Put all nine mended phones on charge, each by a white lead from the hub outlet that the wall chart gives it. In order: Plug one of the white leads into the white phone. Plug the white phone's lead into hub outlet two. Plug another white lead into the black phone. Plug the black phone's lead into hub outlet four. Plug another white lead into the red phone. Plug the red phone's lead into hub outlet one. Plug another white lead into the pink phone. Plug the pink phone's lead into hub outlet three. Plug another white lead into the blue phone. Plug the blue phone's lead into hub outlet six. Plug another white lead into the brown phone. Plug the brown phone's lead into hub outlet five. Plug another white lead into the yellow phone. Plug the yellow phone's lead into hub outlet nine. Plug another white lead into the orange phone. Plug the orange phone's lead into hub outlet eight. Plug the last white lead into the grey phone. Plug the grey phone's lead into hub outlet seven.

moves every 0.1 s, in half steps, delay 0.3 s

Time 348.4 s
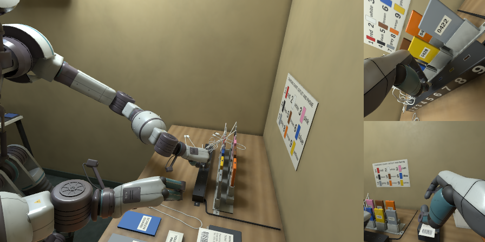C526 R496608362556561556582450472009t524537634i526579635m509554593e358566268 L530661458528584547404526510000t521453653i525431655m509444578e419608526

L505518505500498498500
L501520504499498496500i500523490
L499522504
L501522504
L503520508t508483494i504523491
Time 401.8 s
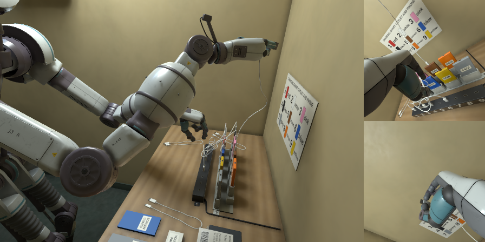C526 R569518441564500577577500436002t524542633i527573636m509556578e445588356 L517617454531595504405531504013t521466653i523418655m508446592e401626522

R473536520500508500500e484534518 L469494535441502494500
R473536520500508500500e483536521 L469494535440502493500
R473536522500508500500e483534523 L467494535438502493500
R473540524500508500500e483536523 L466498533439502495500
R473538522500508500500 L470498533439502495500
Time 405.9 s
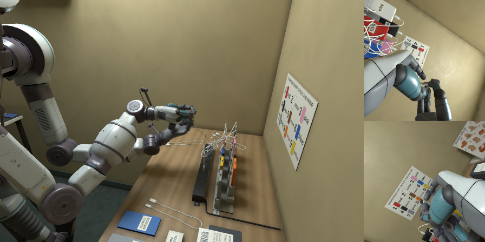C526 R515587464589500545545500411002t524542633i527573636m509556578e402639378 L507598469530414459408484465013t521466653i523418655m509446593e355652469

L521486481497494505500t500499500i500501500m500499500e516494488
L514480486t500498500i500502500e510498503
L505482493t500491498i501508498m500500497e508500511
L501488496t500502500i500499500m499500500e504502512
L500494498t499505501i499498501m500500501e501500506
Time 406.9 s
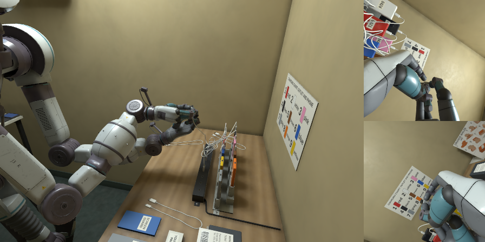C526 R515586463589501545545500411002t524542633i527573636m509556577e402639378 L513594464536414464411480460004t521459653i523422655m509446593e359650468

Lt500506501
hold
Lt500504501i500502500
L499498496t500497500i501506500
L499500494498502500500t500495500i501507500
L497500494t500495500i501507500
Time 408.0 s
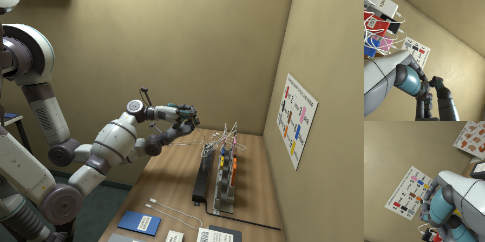C526 R515587463589500545545500411002t524542633i527573636m509556578e402639378 L513594464536413465410479461000t522455654i524429657m509446593e359650468

Lm500500496
Lm500500496
Li502515495m500500496
hold
Lt501484495m500500496
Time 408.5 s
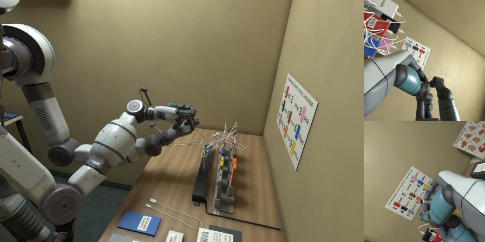C526 R515587463589500545545500411002t524542633i527573636m509556578e402639378 L513594464536414465411479461000t522455654i525433656m509445587e359650467

Ri501492495
Rt501503499i501496498 Lt501481494i503518494m500500496
Rt500499500i501500500 Lm500500497
Ri500501500 Lm500499497
Rt500499500
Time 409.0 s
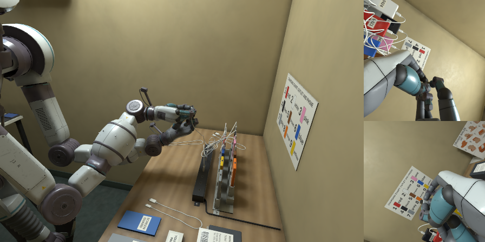C526 R515587463589500545545500411002t524542633i527573635m509556578e402639378 L513594464536414465411479461000t522455654i525433656m509445582e359650467

Rt500499500i499501500
Rt500498500i500502500
Rt500495500i500505500
hold
Rt500498500
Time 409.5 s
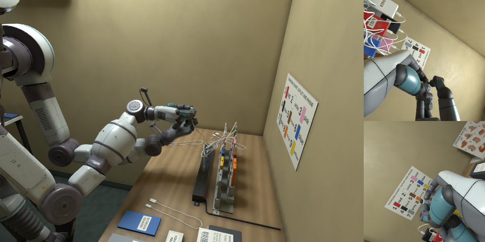C526 R515587464589500545545500411005t524540633i527575636m509556578e402639378 L513594464536413465411479461000t521455654i526433656m509444579e359650467

Rt500501500i499500500
R498500498i500499500
R495498497
R491494493i500501500m500499503 Lt502483495i502516495
R482492488m500498508 Lt501487496i500512496
R472490476m500498509 L500502500504502499500t501489497i500510497
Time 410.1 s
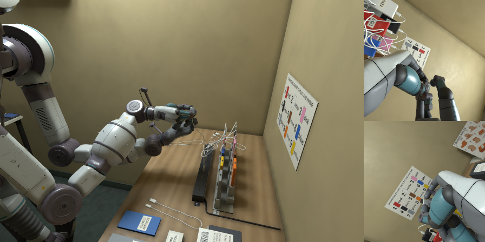C526 R514587463589500545545500411009t524538633i527578635m509556578e401639378 L513594464536413465410479461000t521455654i526433656m509444579e359650467

R461488457m500499509e480508460 L500508502510504499500e504506544
R454486436498500498500m500501507e474508435 L501516504521506495500m500500501e509508577
R449488414494498499500e463506410 L503526508533508491500e517506601
R451494400487496496500e458496381 L504532512543510490500t502487497i502511497e523498606
R460500389479492493500m500500501e456480353 L506534515549512487500t502486496i502513496e529492599
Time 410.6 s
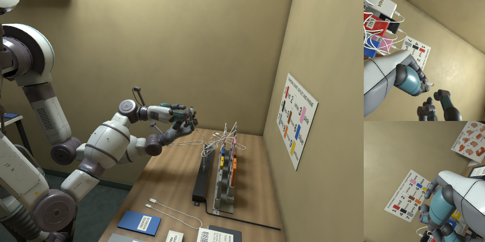C526 R506584453589500545545500411008t524538633i526579636m509554590e396641369 L513596464533416457409484461000t520456654i525433656m509444579e360651476

R471510381469488492500e431476346 L508538515555516488500t502485495i502514495m500500499e534484606
R480520378460484492500e397484363 L512538516557516490500t502484495i502516494e540476622
R485528381454482491500i500499500e375482377 L513534520557514490500t502483495i503518494e543466627
R483538383452478491500e370472386 L511536523557514490500t503482495i504520493e542458623
R485542385452476491500e373460393 L511532523557514490500t503483495e543450617
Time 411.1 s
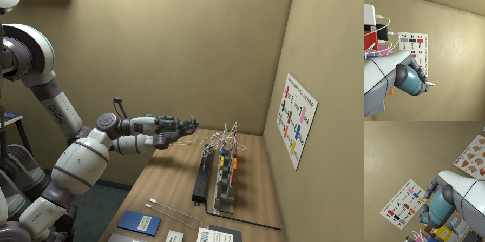C526 R496585423585508552552476418009t524538633i526580636m509554592e379638332 L515607465518442421405510471000t520454654i524432656m509444579e368649505

R488554387450474493500e385450404 L511534519557514492500
R489560397451470497500e406440411 L512532516558512494500i501519493
R490564406451468499500e437414402 L512532514558510496500
R494566418449468499500e473392395 L510530515558508496500
R496568432448466504500e502380401 L510528515556506494500
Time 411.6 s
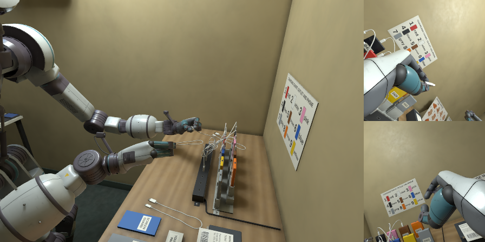C526 R492599394572530562565441453008t524538633i526579635m509554593e348625303 L517618469504489401404527493000t520454654i527432656m509444579e379636534

R498568448451464507500 L510532511556506496500
R500554462456466506500 L511522508558504496500t504485495i503517494
R502542471465472507500 L509520509560502497500t503486496i502516495
R501530482475482506500 L507518507560500497500t503485495i502517494
R501514490484490504500 L507510505560496495500t503484495i502519493
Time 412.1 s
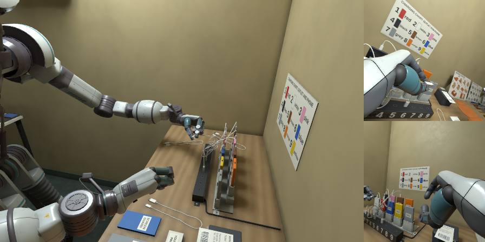C526 R489618378552560561573432506008t524538633i526579635m509554593e350594278 L519628472498540408405529514000t520454654i525432656m509444579e387618554

L504510501558496496500t503488496i502515495
R500500498 L504510499558494496500t503491498i502511497
L506514497558492496500t503489497i502513496
L506514499558490494500t503487497i503515495
L506514499557486492500t503485496i503516495
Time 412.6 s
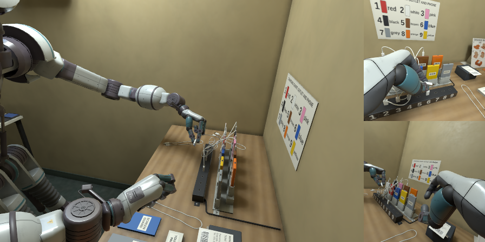C526 R489623375544569557574436521008t524538633i526579635m509554593e356582273 L521635475502582443405520525000t520454654i524432656m509444579e396597568

L506516497557484490500t503484495i503518494
L507518495557484490500t503483495i502520493
L508524489557482490500t503482494i502519493
R500500498500498500500 L514534482555482488500
L518544471553482486500e551520422
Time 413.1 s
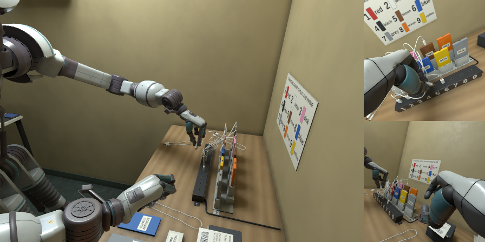C526 R489623375544569557574436521008t524538633i526579635m509554593e356582273 L523640477513599492403514522000t520455654i525433656m509444579e405593563

L523552464549482487500e554522409
L525554462541484488500e545526407
L523550466529488490500e533524418
L519538475519492493500
L510526484
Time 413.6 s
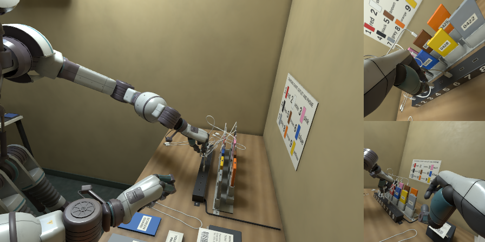C526 R489623375544569557574436522008t524538633i526579635m509554593e356582273 L529652472521590538402518513000t520454654i524432656m509444579e417598543

L505516491
Lt502486496i502515495
Lt502490497i502511496
hold
hold
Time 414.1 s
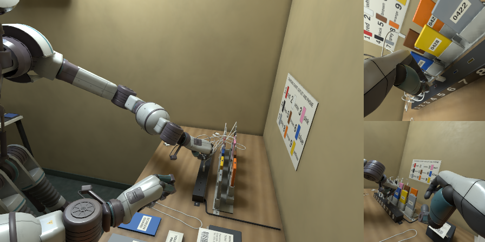C526 R489623375544569557573436522008t524538633i526579635m509554593e356582273 L532657469522586546403520511000t520454654i524432656m509444579e420601534

Li502512497m500500501
hold
R500498502 L500498500
hold
R500498500
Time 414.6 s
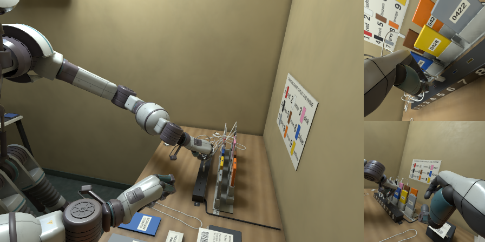C526 R489623375544569557573436522008t524538633i526579635m509554593e356582273 L532657468522586546403520511000t520454654i525431656m509444579e420601534

hold
hold
L503502504496498503500
L503506506491498507500
L503506508489498510500
L503506508489498510500
